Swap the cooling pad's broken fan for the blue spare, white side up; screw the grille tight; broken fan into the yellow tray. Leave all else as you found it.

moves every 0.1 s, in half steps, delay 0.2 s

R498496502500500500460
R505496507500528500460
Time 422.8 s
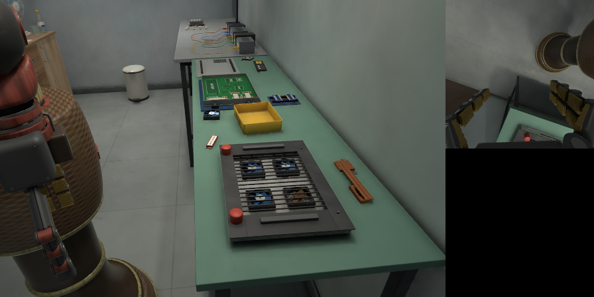C532 R443579323500600500451500587132e400433379

R518496514500572500460
R535496527500598500500
R550496536500604498500
R561496544500602498500
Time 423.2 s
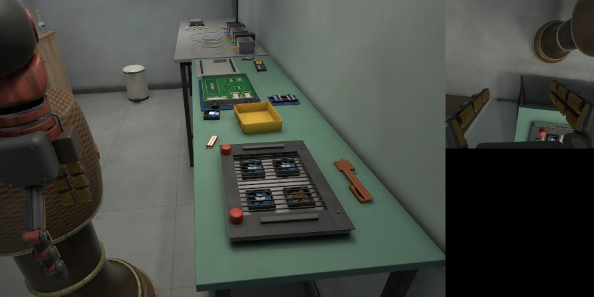C532 R446579325500600500485500599132e401433379

R569496547500600498460
R572494549500600498460
R570494549500600498460
R570494551502600498460
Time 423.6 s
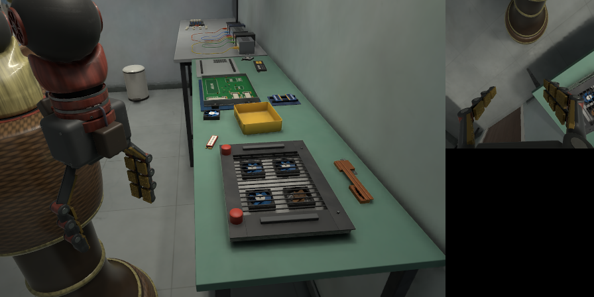C532 R460578334500600500559501581105e407434383

R570494549502600498460
R570494549500600498464
R572494549500602498500
R572494551500602496500
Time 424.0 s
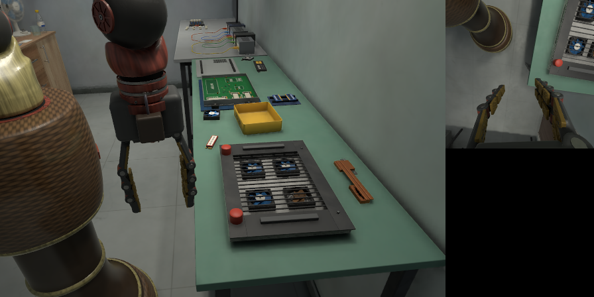C532 R476578345499600500598501518068e415435388

R572496551500604496500
R568494549500606498500
R561494544502606498500
R554494537500606498500
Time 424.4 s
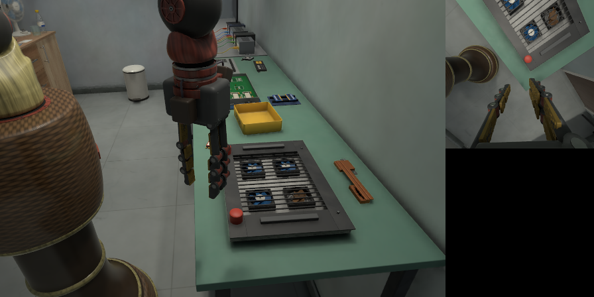C532 R493578356500600499583500444046e423438392

R541496529500606498500
R531496524500598498500
R518496516502574498500
R511494509500546498500
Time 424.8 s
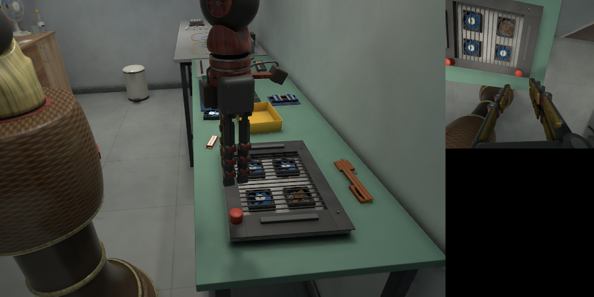C532 R504577363499600500518500402046e429441395

R501496504500522498500
hold
hold
R498496500
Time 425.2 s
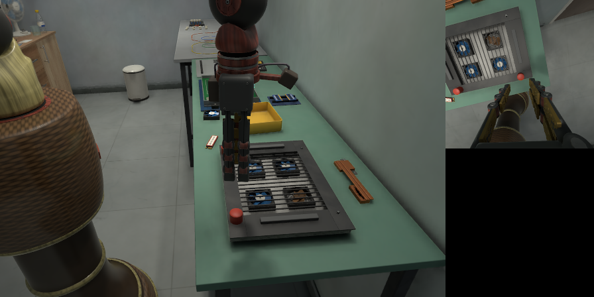C532 R506577365500600500487500401046e431442396

hold
hold
R496494501
R494492501
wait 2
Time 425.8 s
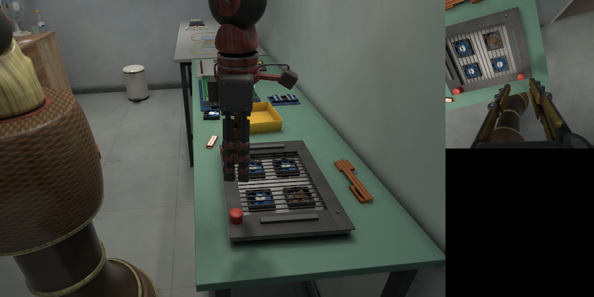C532 R506577365500600500488500401046e431442396

hold
hold
hold
hold
R496522501500504500494
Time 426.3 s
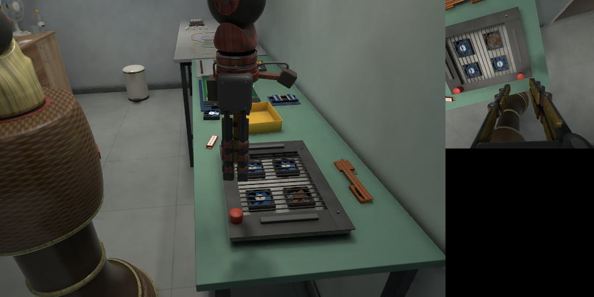C532 R506577365500600500488500401046e431442396

R496552500500508500500
R494584499500512500500
R496598498500514498500
R496594500500512498500
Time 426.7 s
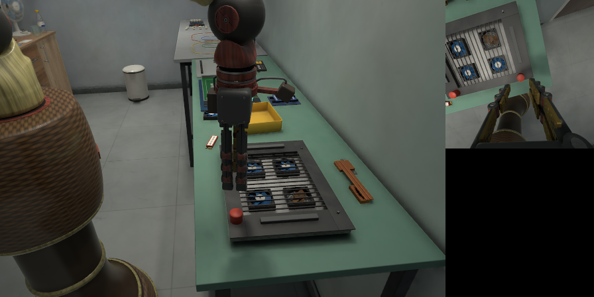C532 R506585365499600500484500401044e433445395

R496576500
R496550501498502498500
R494530501498502498477
R496510501
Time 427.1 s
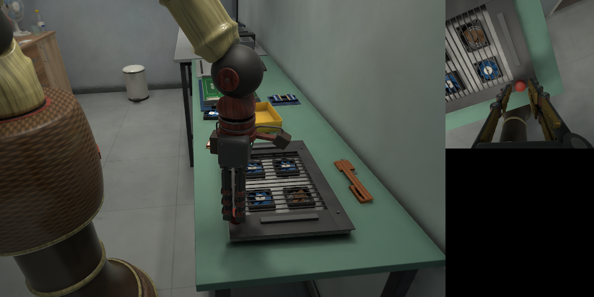C532 R506604365499600501477501403040e441456391

hold
hold
hold
hold
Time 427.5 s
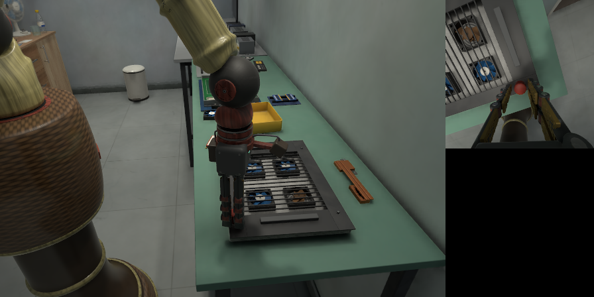C532 R506607365500600500476500403038e443458391

hold
hold
hold
hold
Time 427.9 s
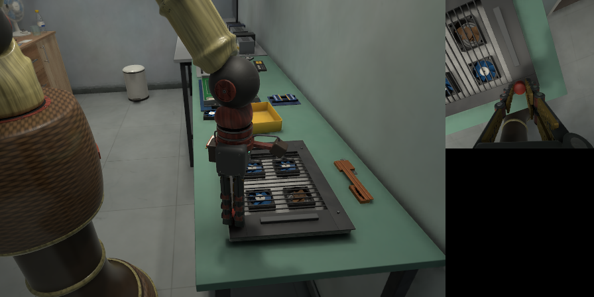C532 R505607364500600500476500403027e443458391

hold
hold
R500496502500456500500
R500496502500422500500
R500496502500442500500
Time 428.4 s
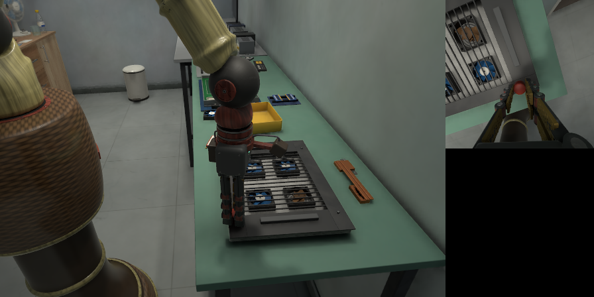C532 R505607364500600500476500403026e443458391

R500496502500478500500
hold
hold
R500496504500454500500
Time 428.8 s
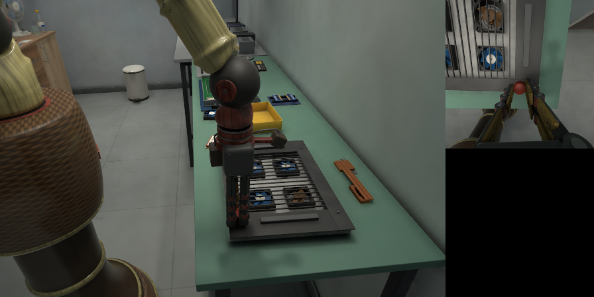C532 R505607364500600500514500401026e443458391

R500496504500406500500
R500496504500390500500
R500496504500390500500
R500496504500388500500
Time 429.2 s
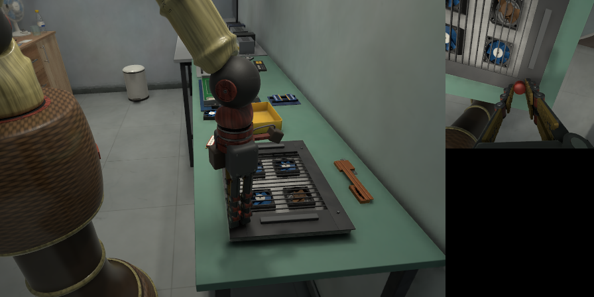C532 R505607364500600500546500411026e443458391

R498496504500388500500
R498496504500388500500
R497496506500388500500
R497496506500388500500
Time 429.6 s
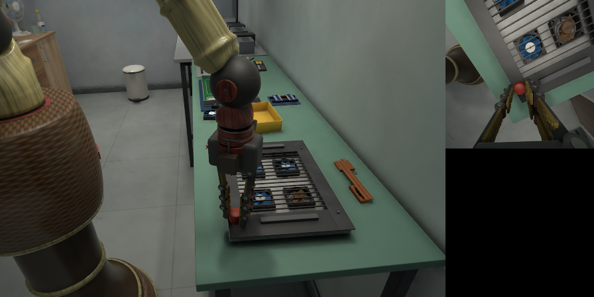C532 R506607364500600500597500474027e443458391

R498496504500390500500
R498496504500390502500
R498496504500388502500
R496496503500388502500
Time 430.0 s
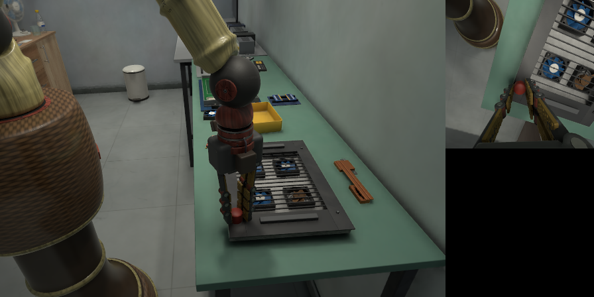C532 R506607364500600500584500554026e443458391

R496496503498388500500
R496496501498388500500
R496496501498388502500
R496496501498390500500
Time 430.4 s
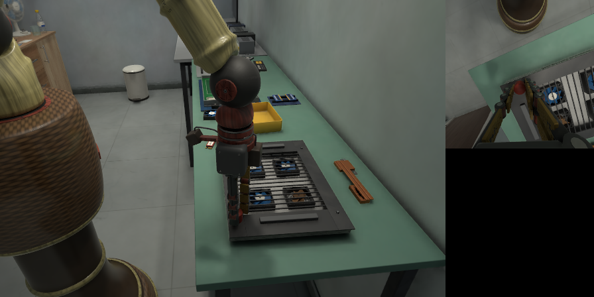C532 R506607365500600500517500599027e442458391

R496496501498390500500
R496496500498390500500
R496496500498390500500
R496496500498390500500
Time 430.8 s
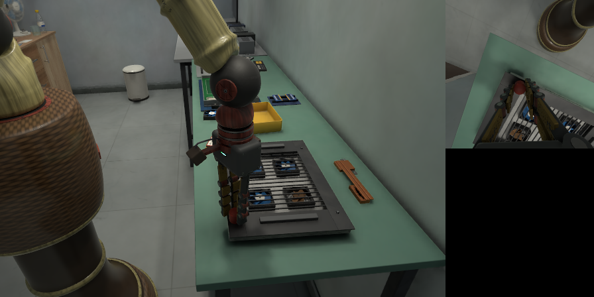C532 R506607365500600501438500578026e443458391

R498496500498390500500
R498496500498390498500
R498496500498390498500
R498496498498390498500
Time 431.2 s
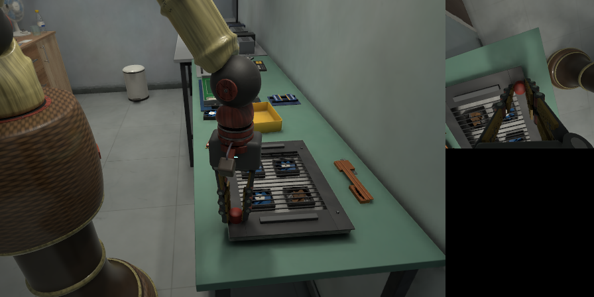C532 R506607365500600501400500507027e443459391

R498496498500394498510
R500496498500414498509
R500496500500442498500
R500496500500470498500
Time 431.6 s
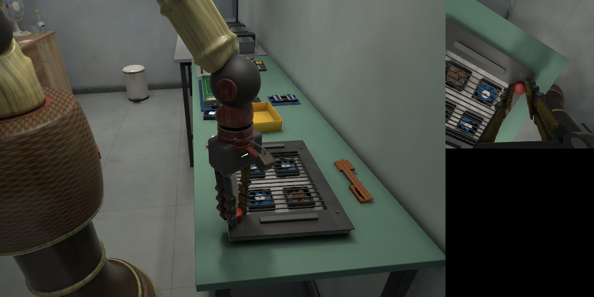C532 R505607365499600501427500432027e443459391

hold
hold
hold
hold
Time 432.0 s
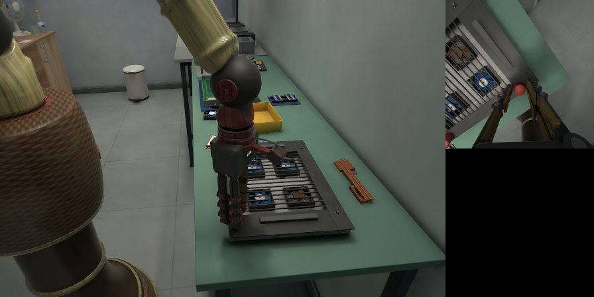C532 R506607364500600501448500414036e443459391

hold
R496496500500550500500
R496496500500600500500
R498496502500616500500
R498496502500618500500
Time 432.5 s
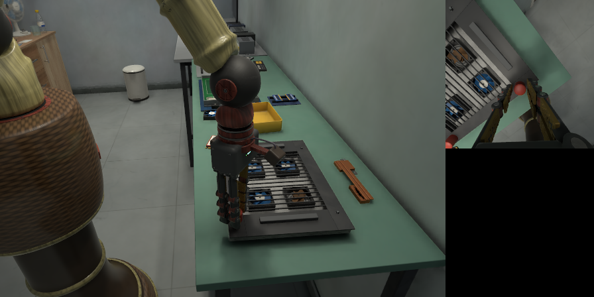C532 R506607365500600501436500423036e442458391

R498496502500620500500
R498496500500620500500
R498496500500618500500
R498498500500618500500
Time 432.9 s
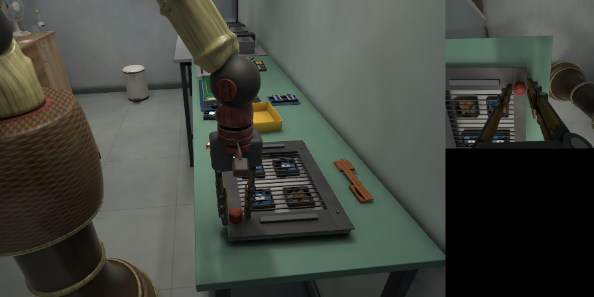C532 R506607365500600500400500501036e442458391

R496498501500620500500
R496496501500620500500
R498494502500620500500
R498496502500618500500
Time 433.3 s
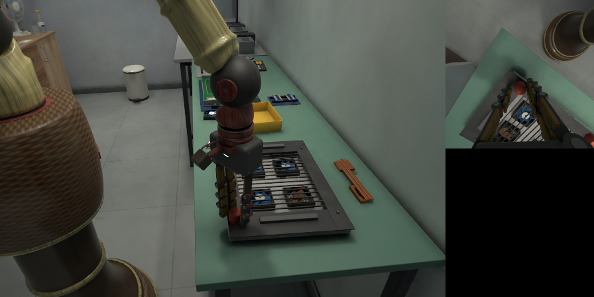C532 R506607365500600500439500579036e442459391

R498496500500618500500
R496496500500620500500
R496496500500620500500
R498498502500618500500
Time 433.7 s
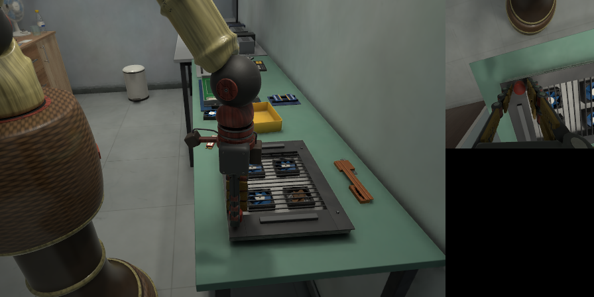C532 R506607365500600500524500597036e442459391

R498496502500618500500
R498496502500620500500
R498496500498620498500
R496496500498618498500
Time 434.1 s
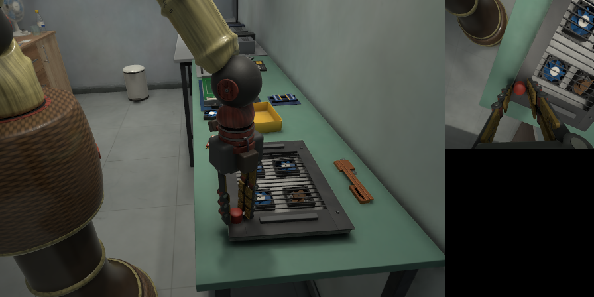C532 R506607365499600500591501542036e443459391

R496496501500618500500
R498496502502620500500
R498496502500620498500
R498496500500618500500
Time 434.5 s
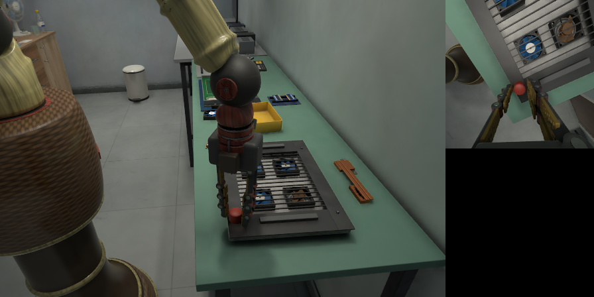C532 R506607365500600500589500455036e442459391

R498496502500618500500
R498496502500614500487
R496496501500584500500
R496496500500548500500
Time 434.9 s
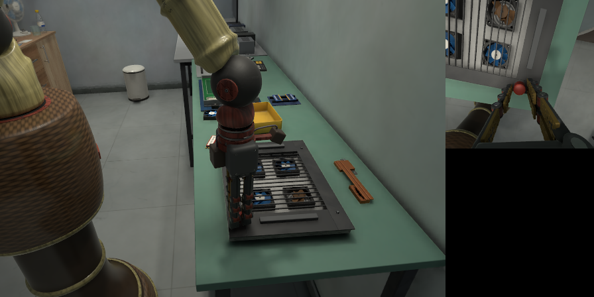C532 R506607365500600501520501402036e442459391

hold
R498498502498494500500
R498496502498448500500
R498496500500404500500
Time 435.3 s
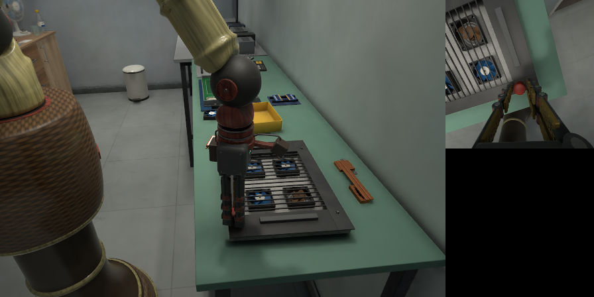C532 R506607365500600501478501403031e442459391

R498496500500384500500
R498496500500380500500
R498496500500380500500
R498496500500382500500
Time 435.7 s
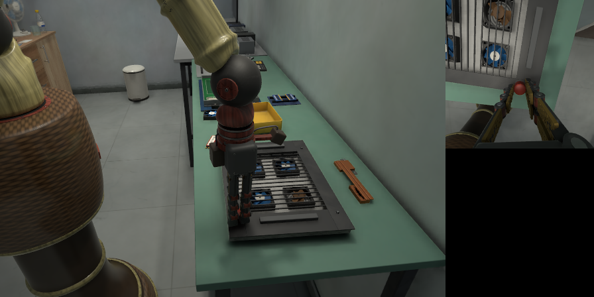C532 R506607365499600500537500407027e442459391

R498496500500382500500
R498496500500380500500
R498496500500380500500
R500496500500380500500
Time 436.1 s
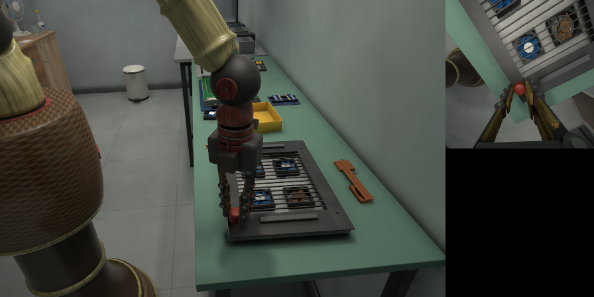C532 R505607365500600500596500471027e442459391

R500496500500380500500
R500496500500382500500
R500496500500382500500
R500496500500380500500
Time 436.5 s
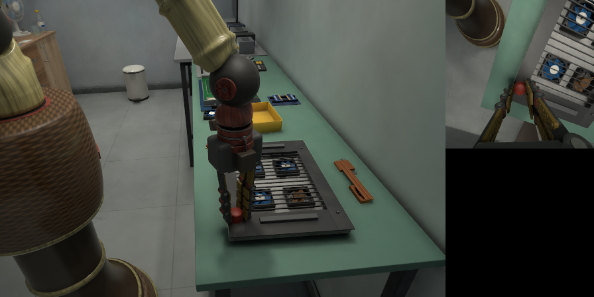C532 R505607365500600500582500557027e442459391

R500496502500380500500
R500496502498382500500
R500496502498382500500
R498496502500380500500
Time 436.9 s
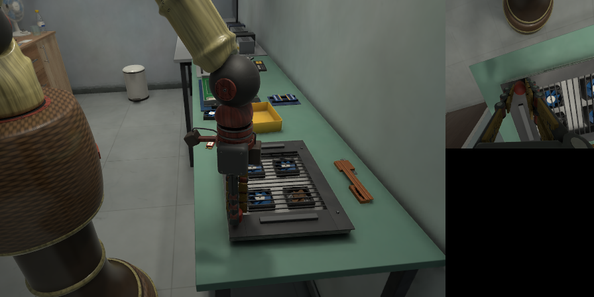C532 R505607365500600500506500600027e442459391

R498496502500380500500
R498496502500380500500
R498496502500380500500
R498496502500382500500
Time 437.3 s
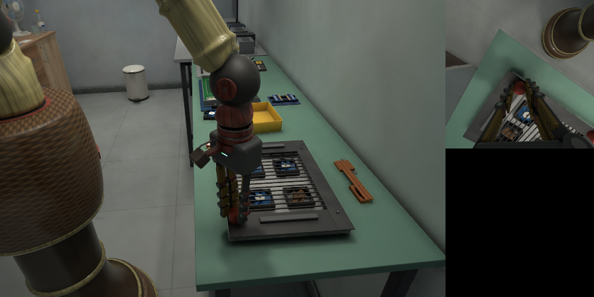C532 R506607365500600500426500567027e442459391

R498496502500382500500
R498496502500380500500
R498496502500380500500
R498496502500388500510
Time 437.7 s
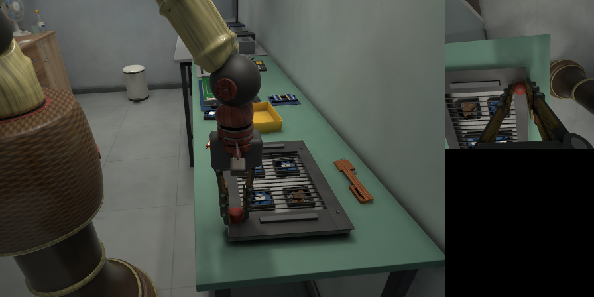C532 R506607365500600500401500484027e442459391

R498496502500420500509
R498496500500456500500
R498496500500480500500
Re513494496
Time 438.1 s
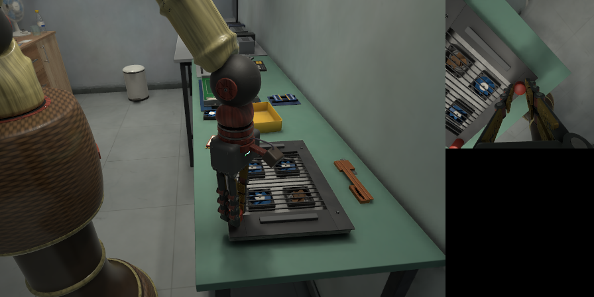C532 R506606365500600500441500419027e442459391

hold
hold
hold
hold
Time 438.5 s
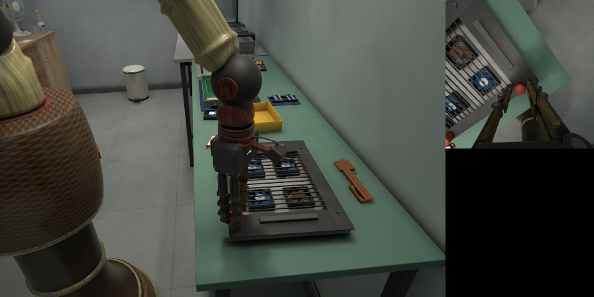C532 R506606365500600500449500414036e443458391

R496496501500550500500
R496498501500600500500
R498498502500618498500
R498496500498620498500
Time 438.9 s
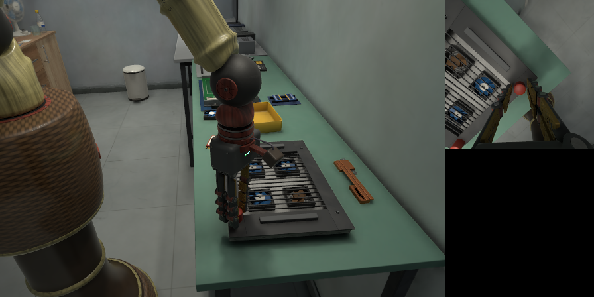C532 R506606365500600501429500430036e443458391

R498496500500620500500
R498496502500618500500
R498496502500618500500
R498496502500620500500
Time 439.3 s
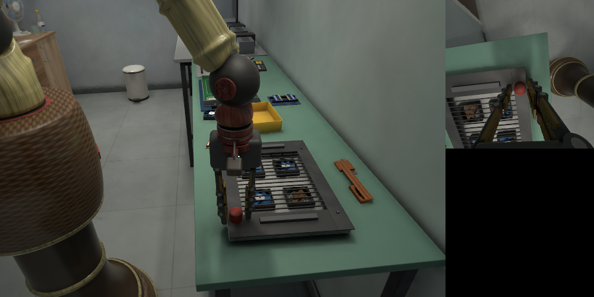C532 R506607365500600500401500513036e442458391

R496496500500620500500
R496496500500620500500
R498496500500618498500
R498496502500618498500
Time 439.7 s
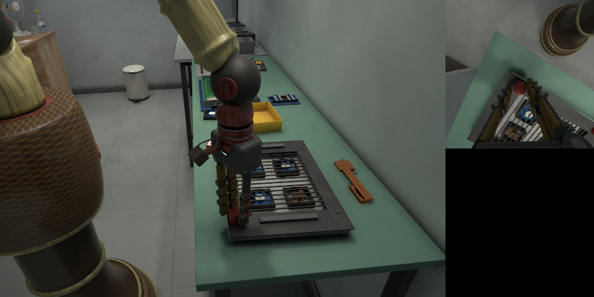C532 R506606365500600500448500586036e442458391

R496496501500620500500
R496496501500620500500
R498498500500618500500
R498496500500618500500
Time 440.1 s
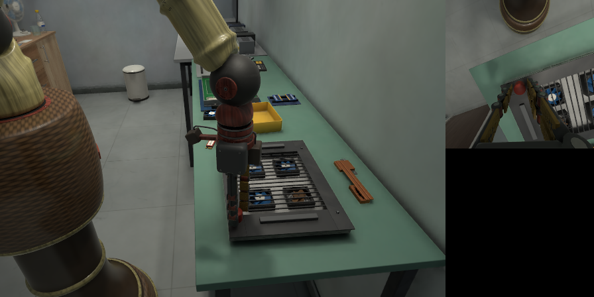C532 R506606365500600500535501594036e442458391

R498496500500620498500
R498496502500620498500
R496496501500618500500
R498496502500618500500
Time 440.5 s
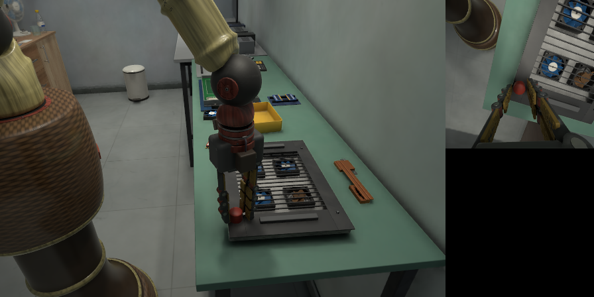C532 R506607365500600500595500531036e442458391

R498496502500620498500
R496496500500620498500
R496496500500618500500
R498496502500618500500
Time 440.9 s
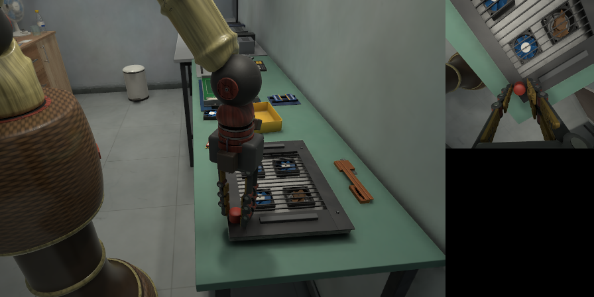C532 R506607365500600500583500445036e442459391

R498498502500620498500
R498496502500614498487
R498496502500582500500
R498496500500548500500
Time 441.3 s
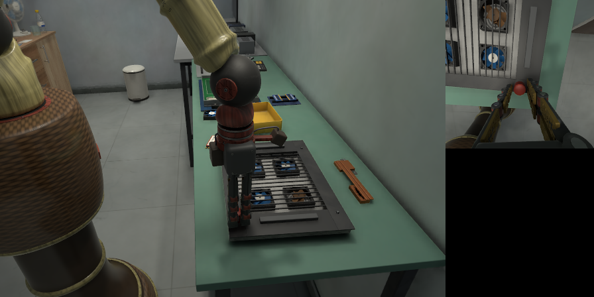C532 R506607365500600500509500400036e442459391

hold
R498496502500494500500
R498496502500448500500
R496494501500404500500
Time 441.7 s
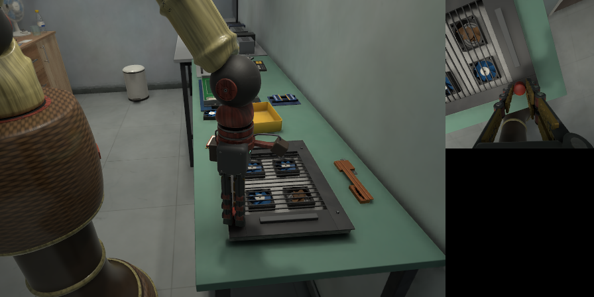C532 R506607365500600500478500402028e442459391

R496494500500384500500
R496494500500380500500
R496494500500380500500
R498494500500382500500
